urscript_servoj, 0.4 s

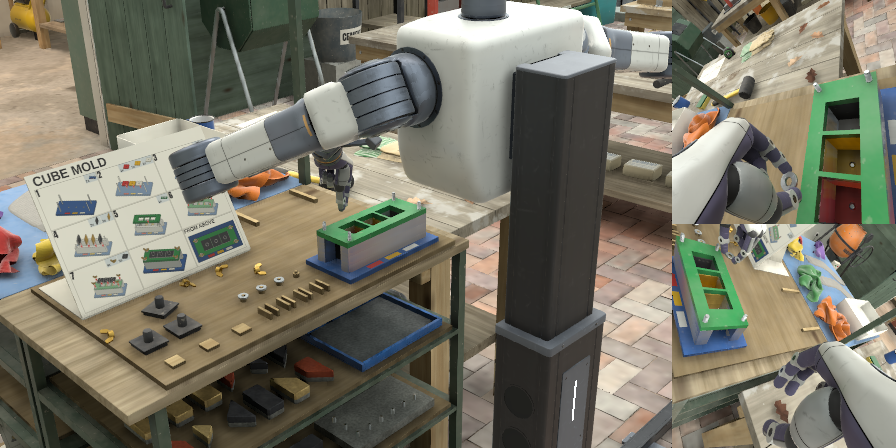R joints -42 74 31 120 90 -52 -27, 398 -376 203, 0 0 -100, 74 67 0, 35, tips 15 22 125, 24 71 125, 6 72 125, -10 40 66, -22 39 60. L joints 62 28 -88 110 43 -57 35, 453 -40 139, -1 1 -100, -60 80 1, 7, tips 15 -31 124, 16 -61 125, 6 -44 64, -10 -41 57, -22 -41 52. Torso joints 819. Base. Camera -837 1092 861, 69 -59 -41, -67 -75 -4
servoj([-0.7331, 1.2918, 0.5483, 2.0986, 1.5689, -0.9103, -0.4763]) # right
rq_move(163) # right
set_thumb([0.015, 0.022, 0.125]) # right
set_index([0.024, 0.071, 0.125]) # right
set_middle([0.006, 0.072, 0.125]) # right
set_ring([-0.010, 0.040, 0.066]) # right
set_little([-0.022, 0.039, 0.060]) # right
servoj([1.0829, 0.4871, -1.5351, 1.9248, 0.7492, -0.9919, 0.6179]) # left
rq_move(237) # left
set_thumb([0.015, -0.031, 0.124]) # left
set_index([0.016, -0.061, 0.125]) # left
set_middle([0.006, -0.044, 0.064]) # left
set_ring([-0.010, -0.041, 0.057]) # left
set_little([-0.022, -0.041, 0.052]) # left
set_torso([0.819])
set_base([0.000, 0.000, 0.0000])

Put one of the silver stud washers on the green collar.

servoj([-0.7338, 1.2892, 0.5490, 2.0987, 1.5693, -0.9099, -0.4786]) # right
rq_move(162) # right
set_ring([-0.010, 0.040, 0.065]) # right
set_little([-0.021, 0.039, 0.060]) # right
servoj([1.0922, 0.1177, -1.5325, 1.6548, 0.7046, -1.0682, 0.6912]) # left
rq_move(255) # left
set_thumb([0.016, -0.042, 0.121]) # left
set_index([0.017, -0.050, 0.122]) # left
set_middle([0.006, -0.045, 0.063]) # left
set_ring([-0.010, -0.044, 0.055]) # left
set_little([-0.021, -0.041, 0.052]) # left
set_base([0.000, 0.000, -0.0002])
